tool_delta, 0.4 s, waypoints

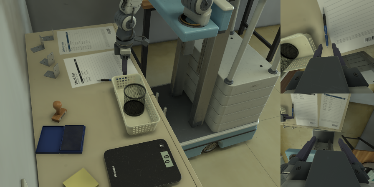R -100 466 1272, 0 100 0, -35 0 94, 80. L -29 772 953, 0 100 0, -11 0 99, 34. Camera 1638, 3 68 73, 100 -5 0

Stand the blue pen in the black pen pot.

R500500500 L500500530
